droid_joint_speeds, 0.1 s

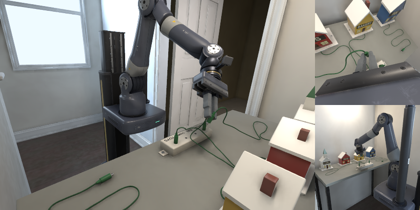R joints -12 26 94 -55 50 55, 563 -38 134, 46 -54 -70, -31 -84 44, 11. Torso joints 387. Base. Camera 797 -435 309, -73 61 -33, 63 77 3

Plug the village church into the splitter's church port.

[0.21, -0.76, 1.16, -0.43, -0.96, 1.51, 1.00, 0.000, 0.000, 0.000, 0.00]
